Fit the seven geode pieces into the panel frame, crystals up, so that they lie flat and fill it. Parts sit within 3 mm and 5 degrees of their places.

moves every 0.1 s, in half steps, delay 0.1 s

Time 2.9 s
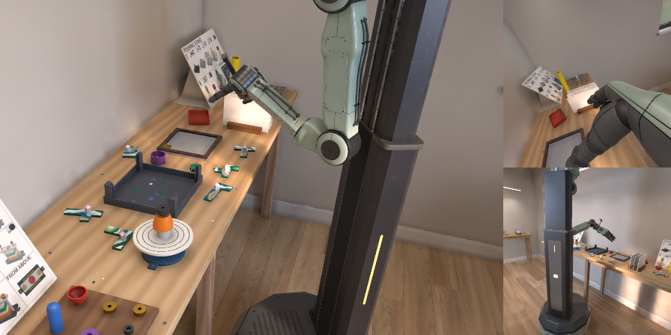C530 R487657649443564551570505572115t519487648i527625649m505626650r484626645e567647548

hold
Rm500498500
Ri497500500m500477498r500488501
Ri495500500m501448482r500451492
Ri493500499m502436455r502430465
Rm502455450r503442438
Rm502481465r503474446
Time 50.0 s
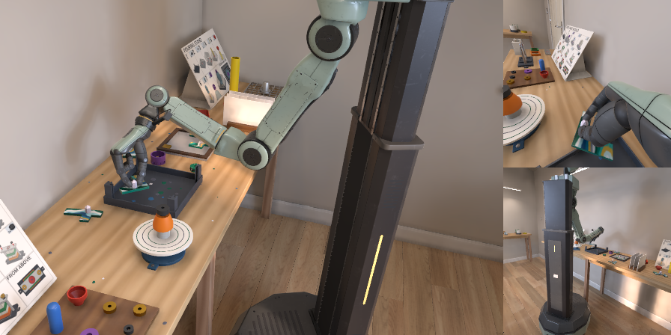C530 R424691559520589460410500456002t520541648i522571650m508554577r487551568e515668572

R521484601500554500500
R523488601500554500500
R525492603502554498500
R525494605502554498500
R525498605502554500500
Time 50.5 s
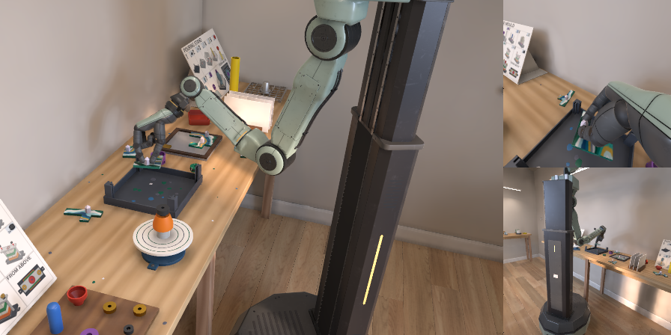C530 R429687586497589455400500506002t520541648i522571650m508554577r487551568e529673573

R527502605502554500500
R527502609502556498500
R525506611502556498500
R523508611502556500500
R521512611502554498500
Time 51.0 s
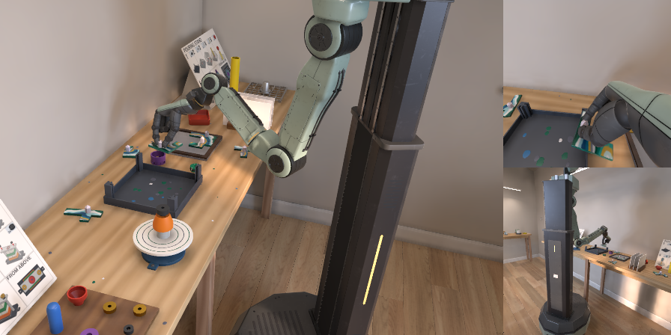C530 R435687616475589463417500555002t520541648i522571650m508554577r487551568e536674573

R521514611504554498500
R519516613504556498500
R515518612502556500500
R511518612502556500500
R507520610504556498500
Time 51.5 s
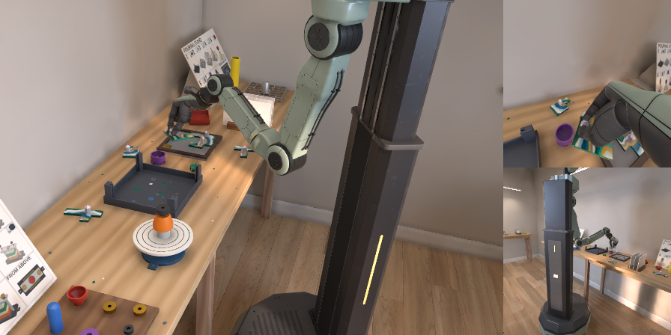C530 R440691647460590480455501590002t520541648i522571650m508554577r487551568e535674576

R503522608504556498500
R499524602502556498500
R495524594502552498500
R494522582504546498500
R494522564504540498500
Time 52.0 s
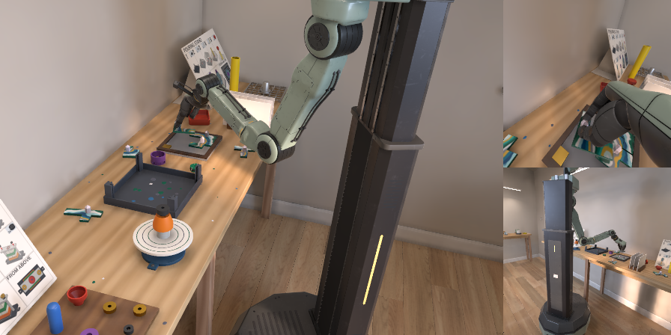C530 R441697677456590501505501600002t520541648i522571650m508554577r487551568e526669586

R495518546502532498500
R497514528502520498500
R498508514502512498500
hold
R500500500
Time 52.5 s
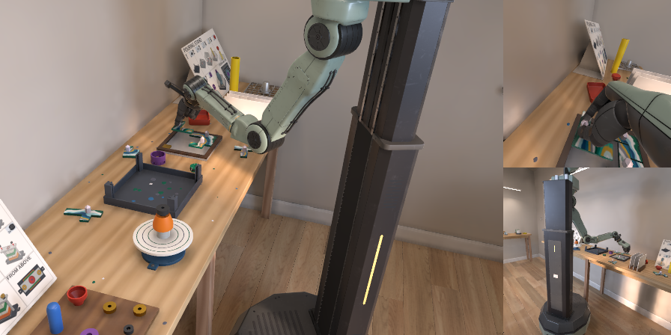C530 R440702689459590513530500595002t520541648i522571650m508554577r487551568e519665592

R500502500
hold
hold
hold
hold
R500502498498498500500
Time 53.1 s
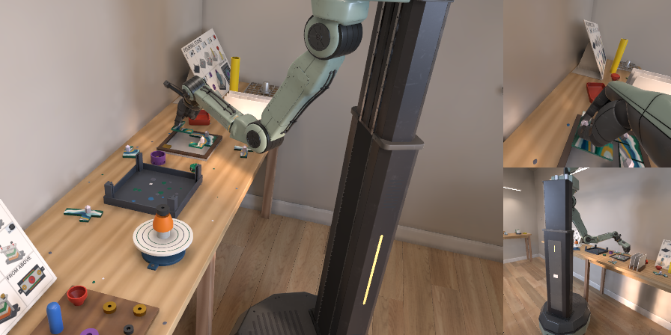C530 R440702689459590514531499595002t520541648i522571650m508554577r487551568e519665592

R498508498494498498500
R500518500
R500526500498500500500
R500530498
R500524500
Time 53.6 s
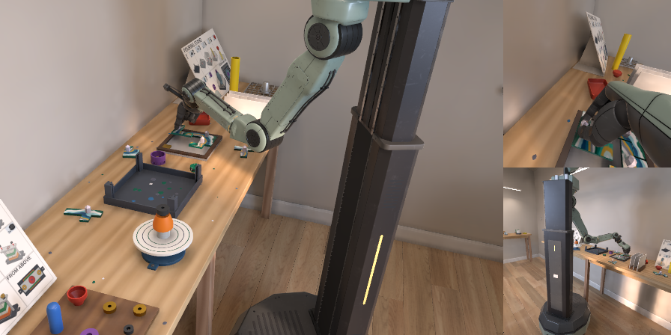C530 R440707689460591511530502595002t520541648i522571650m508554577r487551568e518664592

R500518500
R500512500
R500508500
R500506500
R500506500
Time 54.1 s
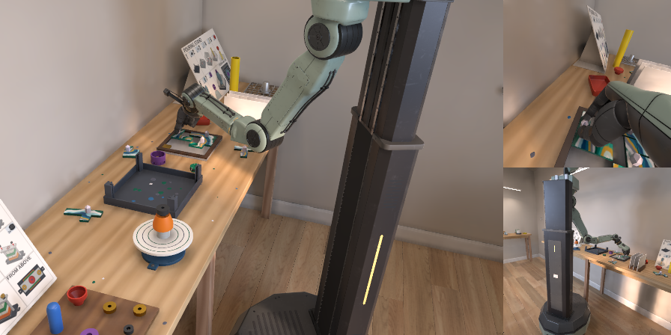C530 R440711689460591511530502595002t520541648i522571650m508554577r487551568e519664592

hold
R500502500
R500504500
hold
hold
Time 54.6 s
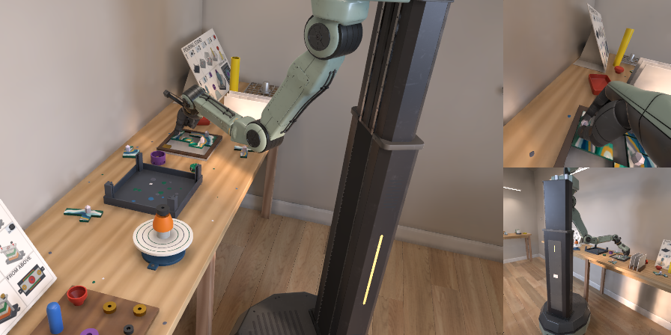C530 R440712689460591511530502595002t520541648i522571650m508554577r487551568e518664592

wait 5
Rt501503499i501497499
Rt501500500i500499500
Rt500499500i500501500
hold
Rt500499500i500501500
Rt500499500i500501500
Rt500496500i499504500
hold
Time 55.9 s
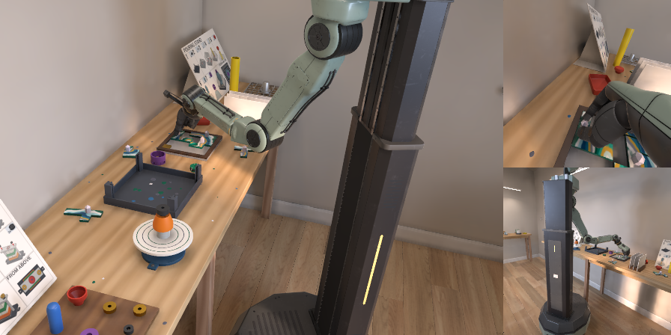C530 R440712689460591511530502595005t520539649i522573650m508554577r487551568e518664592

Rt500497500i499504500m500498504r500498505
Rt500498500m500498505r500499506
Rm500498506r500499507
Rm500500508r500499507
hold
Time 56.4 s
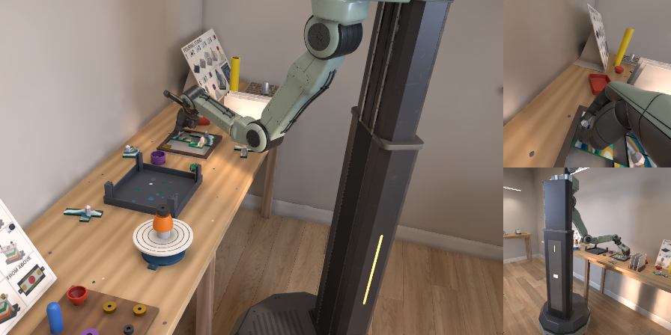C530 R440712689460591511530502595010t519535649i521578650m508551582r487550574e518664592

Rm499502504
Rm499501502r500500501
Rr500500501
Rm500500501
R500492500
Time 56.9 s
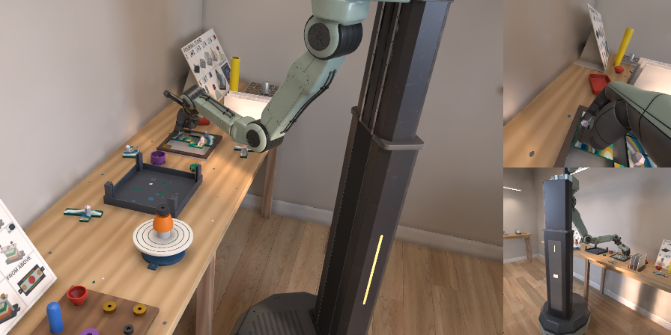C530 R440712689460591511530502595011t519535649i521578650m508552589r487548579e518664592

R500478500
R498468492
R495466480
R485466454500502500500
R474462419502504502500
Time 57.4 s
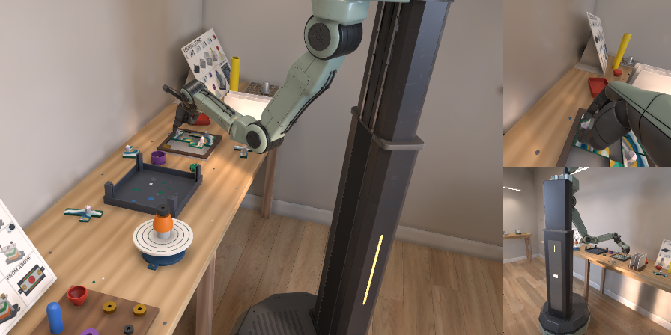C530 R439705686460591511530502595011t519535649i521578650m508552589r487548580e519665591

R469464395502504504500
R471468385500504504500
R471470383500504504500
R471474383502502504500
R471478381502502504500
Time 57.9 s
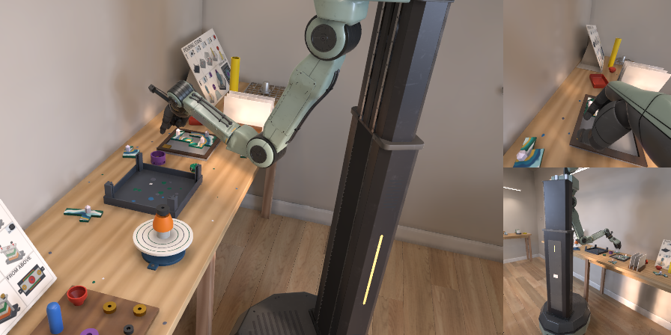C530 R431695656457589515534501594011t519535649i521578650m508552589r487548580e520669578

R473480381500504504500
R473482379500504504500
R475486379500504504500
R475488379500504502500
R475492379500504502500
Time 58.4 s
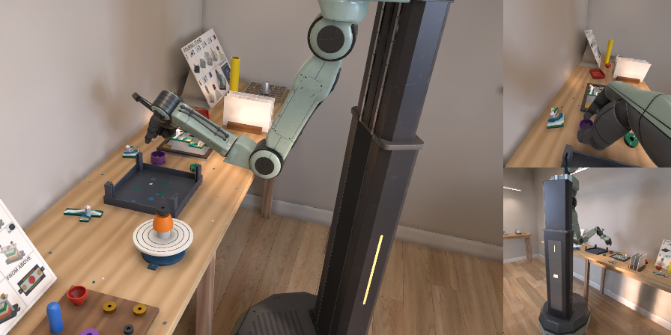C530 R424690624454587519538500592011t519535649i521578650m508552589r487548580e521671566

R473494377500504504500
R473498377500504504500
R473502377500504504500
R473506379500506502500
R473508379500506502500
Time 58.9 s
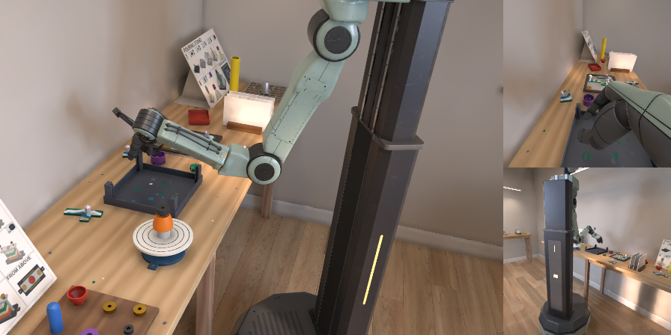C530 R417689590452585522543500590011t519535649i521578650m508552589r487548580e517670556

R471512377500506502500
R469516379500508502500
R467520381500510502500
R467526389500508502500
R467530401500508502500
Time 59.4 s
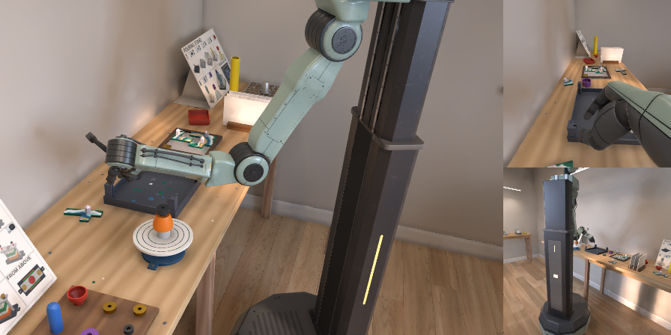C530 R409694557452583528550500586011t519535649i521578650m508552589r487548580e506664542

R470530421500508502500
R475526451500506502500
R483520478
R490512492
R494506498498500500500
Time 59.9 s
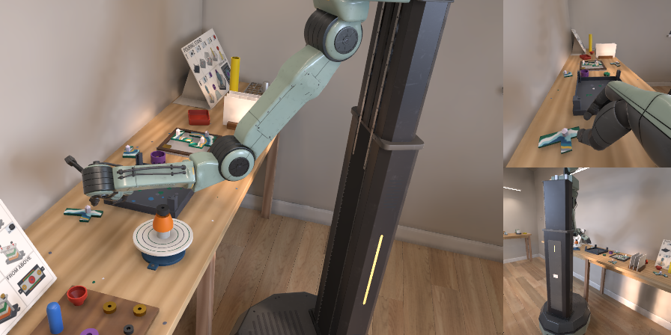C530 R403701543452582532555499583011t519535649i521578650m508552589r487548580e495654532

R498504500
hold
hold
hold
hold
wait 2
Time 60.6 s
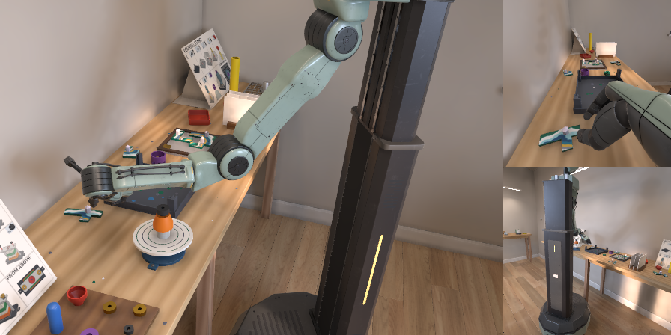C530 R402701542452582532555500583011t519535649i521578650m508552589r487548580e494654531

R494506504
R486516510
R476528517
R467534523500498500500
R465536523
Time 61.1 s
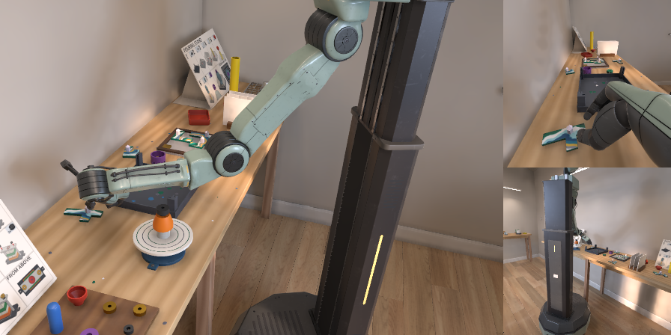C530 R398706545452582532555500583011t519535649i521578650m508552589r487548580e491651531

R467534519
R476526515
R484518512
R490512508
R494506504
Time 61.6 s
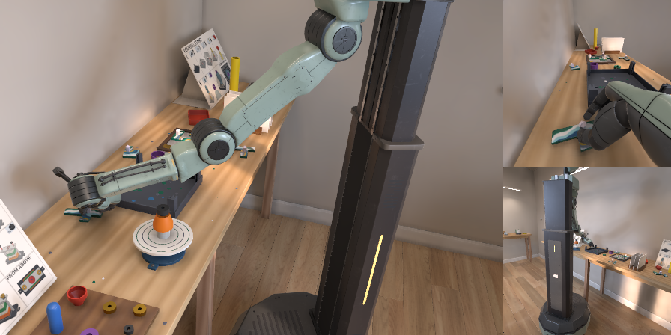C530 R391714550452582532555499584011t519535649i521578650m508552589r487548580e482643532

R496504502
hold
hold
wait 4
Rt500503500i500497500
Rt500505500i500495500
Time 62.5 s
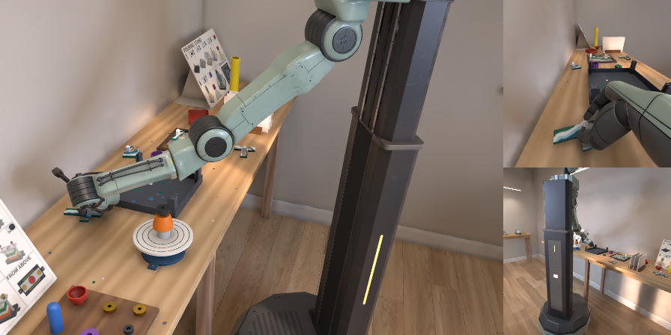C530 R390714550452582531554500584011t519535649i521578650m508552589r487548580e480641531

hold
Rt500504500i501495500
Rt500504500i501495500
Rt500504500i501495500
Rt500502499i500497499
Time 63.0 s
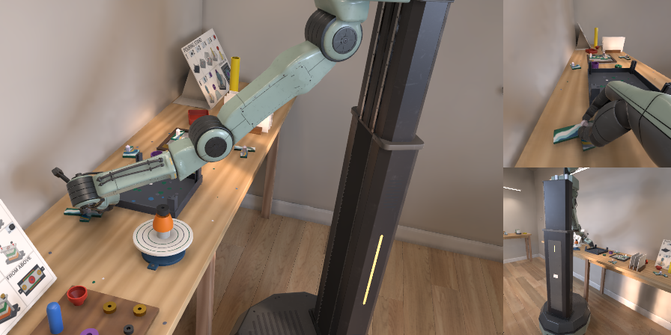C530 R390714550452582531554500584002t520540649i522571651m508552589r487548580e480641531

Rt501505498i501494498m500500497r500500497
R500496500t501506498m500500496r500500496
R500486500t501508498i501493498
R500474498500498500500m500500496r500500497
R500466494500496500500m500500496r500500497
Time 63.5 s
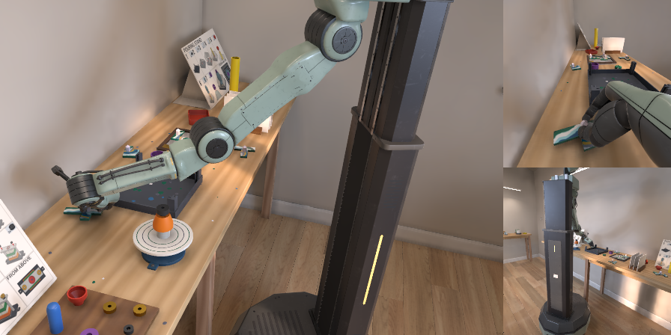C530 R390712550452582531554500584001t520541648i522570650m508553586r487548576e481642532

R499466480500486500500m500500496r500500497
R497470462500470502500m500500496r500501497
R499476452500460502500m500500496r500501497
R503478454500458500500
R505478460502456500500m500501497r500501497
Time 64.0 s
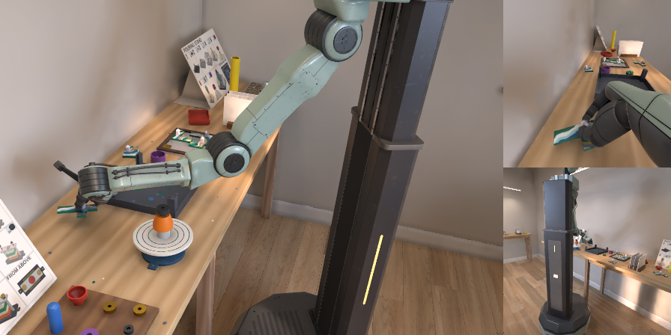C530 R390704541446582518533500595001t520541648i522570650m508553579r487549571e492652533

R511478466502452502500
R515478468500448502500
R521476471500448502500
R521476473500448502500
R523478475500448500500
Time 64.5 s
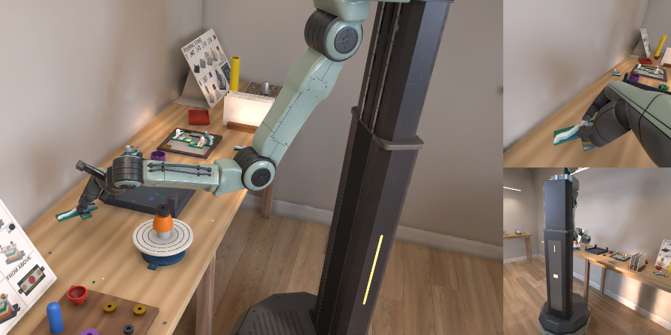C530 R394697530444582492486500599002t520541648i522570650m508554577r487550568e510665538

R523478477500448500500
R523480477498448502500
R523480477498448502500
R523480475500448500500
R523482475500448500500
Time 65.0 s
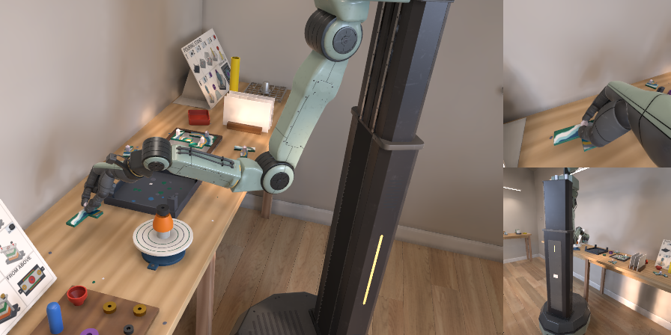C530 R401691521456582464436500577002t520541648i522570650m508554577r487550568e526673548

R521484475498448500500
R519486473498448500500
R517488472498448500500
R515490472498448500500
R511492472498450500500
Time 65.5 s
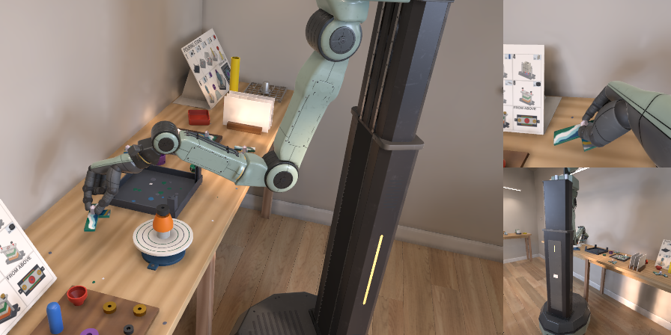C530 R407687514476582448409500541002t520541648i522570650m508554577r487550568e528674552

R507494474498454500500
R503498480498460500500
R500502486498468498500
R498502490500476498500
R496500494500484500500
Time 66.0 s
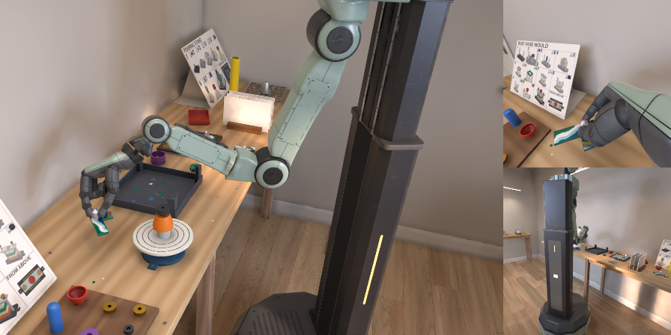C530 R409686508497582443400499504002t520541648i522570650m508554577r487550568e522672554

hold
hold
hold
B500500501
B500500505
B500500512
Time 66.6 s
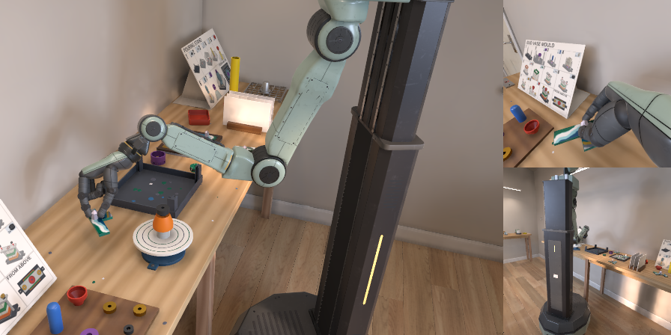C530 R409686507500582443400499500002t520541648i522570650m508554577r487550568e520671554

B500500519
B500500525
R502500498500498500500 B500500531
B500500537
R500500498 B500500543
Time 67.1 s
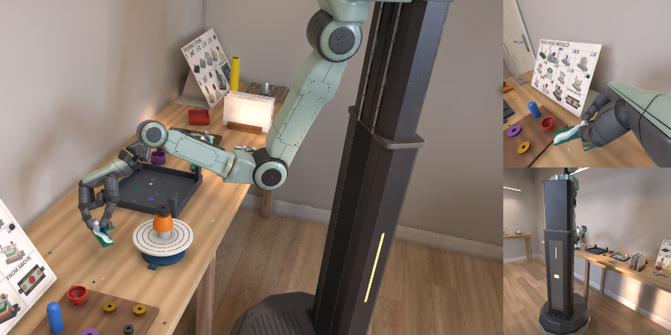C530 R414686494505582443400499491002t520541648i522570650m508554577r487550568e521671550

B500500548
B500500552
B500500556
B500500560
B500500563
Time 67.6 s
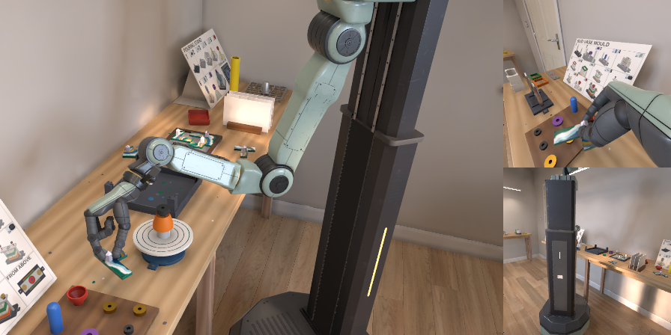C530 R430686465516582445404499472002t520541648i522570650m508554577r487550568e524671540

B500500564
B500500566
R502500500 B500500567
B500500567
B500500567
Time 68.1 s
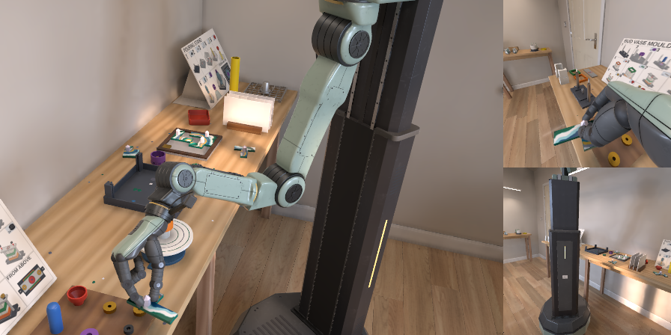C530 R458687432529582450414499449002t520541648i522570650m508554577r487550568e531671528

B500500566
B500500564
B500500561
B500500557
B500500554
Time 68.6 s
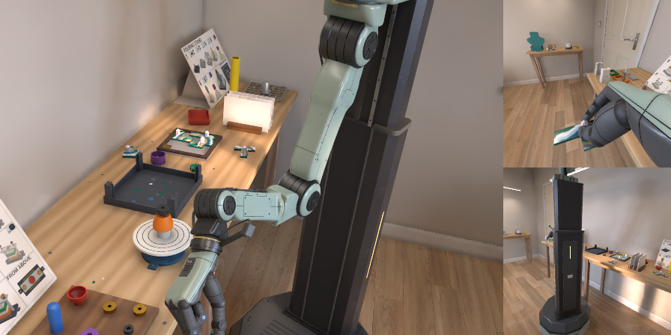C530 R494687408540582459429499429002t520541648i522570650m508554577r487550568e540671519

B500500550
R498498500 B500500545
B500500539
B500500534
B500500528
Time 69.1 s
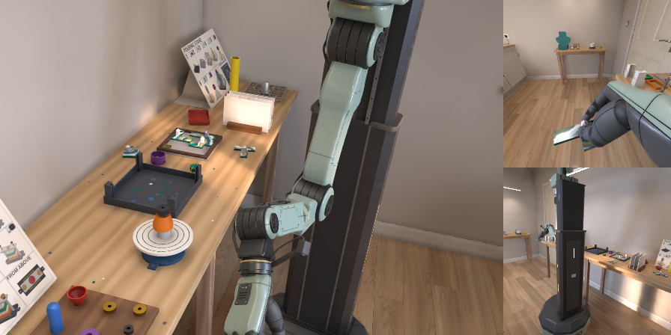C530 R524686396547582467444499417002t520541648i522570650m508554577r487550568e549671513

R498500502 B500500521
B500500514
B500500508
R498500500 B498500503
B493500500
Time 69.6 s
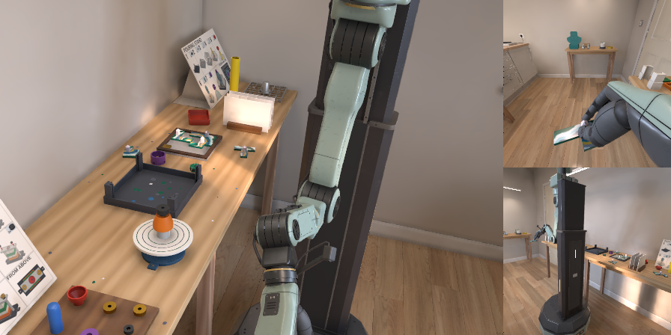C530 R536686393549582471450499414002t520541648i522570650m508554577r487550568e552671512

B486500499
B478500499
B470500500
B463500500
B458500500
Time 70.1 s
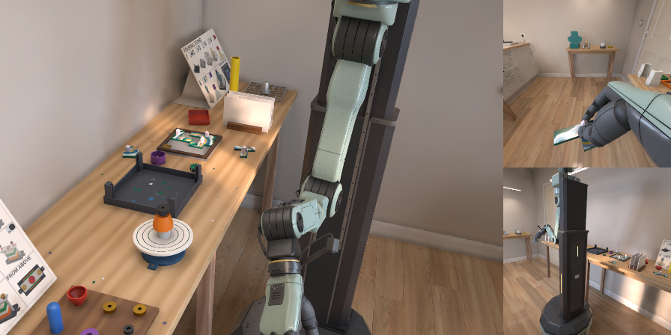C530 R539687401550582471450500413002t520541648i522570650m508554577r487550568e555671521

B452500499
Rt502507499r500501500 B447500499
B444500500
B441500500
B439500500
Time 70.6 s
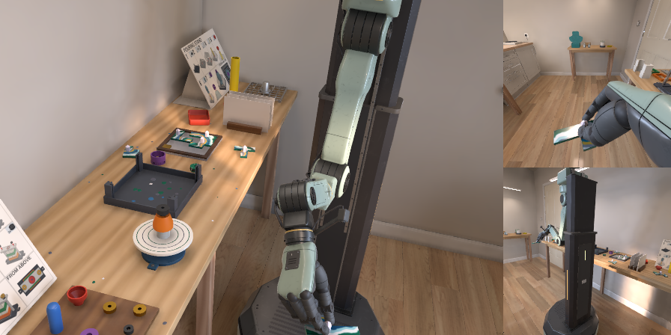C530 R549687427549582471450499414002t520541649i522570650m508554577r487551568e565671546

B438500500
B439500499
B441500499
B443500500
B446500500
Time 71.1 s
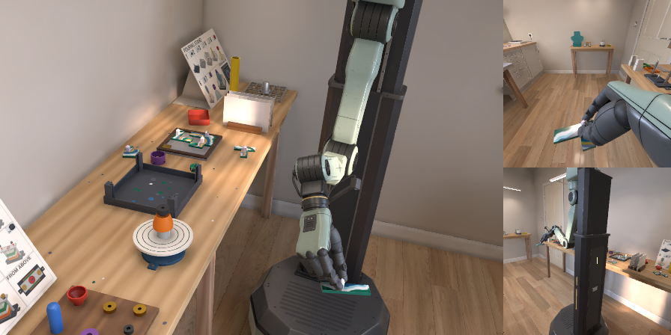C530 R561686459549582470450499414002t520541649i522570650m508554577r487551568e577671578

B451500500
B457500500
B463500500
B469500499
B476500499
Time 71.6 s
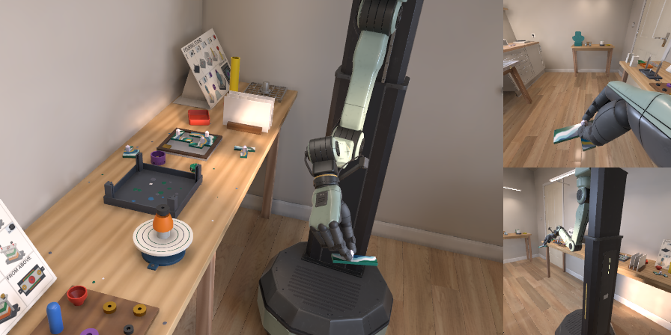C530 R570686483549582470449499414002t520541649i522570650m508554577r487551568e587671602

B484500500
B492500500
B498500499
B501500495
B501500490
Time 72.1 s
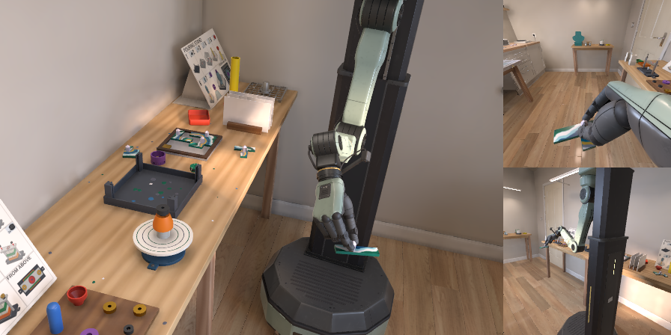C530 R572686491549582470449499414002t520541649i522570650m508554577r487551568e589671609

B500500485
B500500480
R498498502 B500500475
B500500470
B500500466
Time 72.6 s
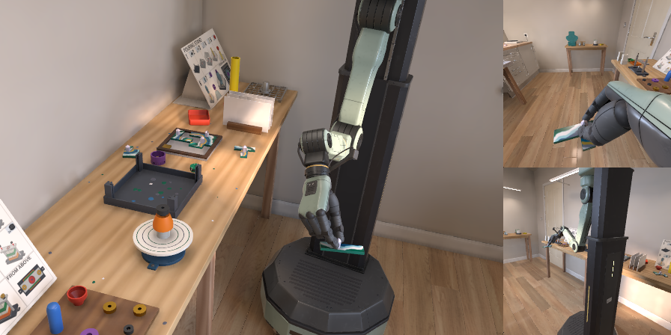C530 R562686493547582467444499417002t520541649i522570650m508554577r487551568e586671610

B500500462
B500500458
B500500454
B500500450
R498500500500502500500 B500500447
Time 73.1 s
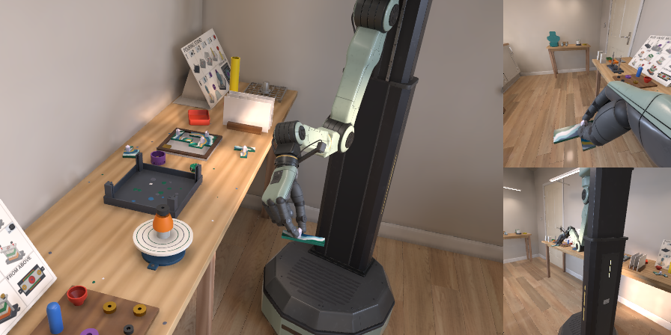C530 R537686503542582461432499427002t520541649i522570650m508554577r487551568e579671615

B500500444
R500500502 B500500442
B500500439
B500500437
B500500434
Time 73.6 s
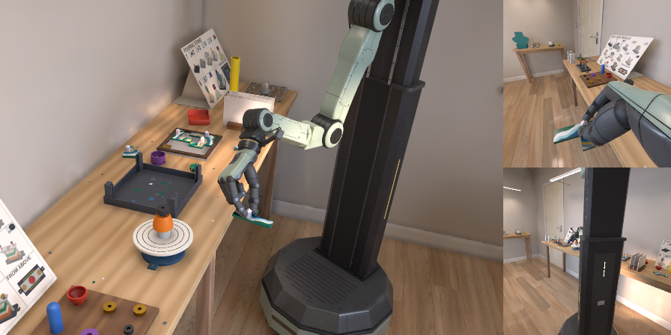C530 R504687523532582452417499444002t520541649i522570650m508554577r487551568e571671623

B500500433
B500500432
B500500431
B500500430
B500500431
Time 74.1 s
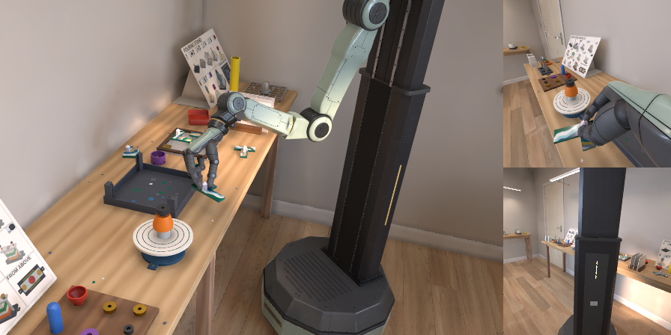C530 R473687555518582446405499467002t520541649i522570650m508554577r487551568e563671634

B500500431
B500500431
B500500433
B500500434
B500500436
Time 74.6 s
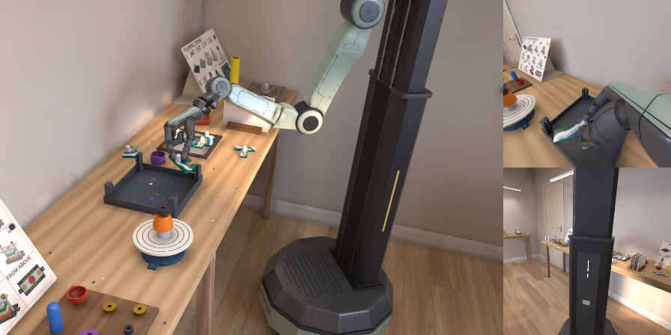C530 R450687595503582443400499494002t520541649i522570650m508554577r487551568e558671648

B500500437
B500500439
B500500442
B500500446
B500500449
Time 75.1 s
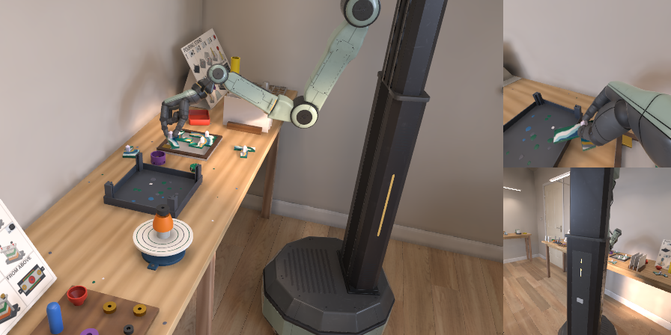C530 R440687635489582443402499518002t520541649i522570650m508554577r487551568e557671661

B500500452
B500500456
B500500460
R500498498 B500500464
B500500468
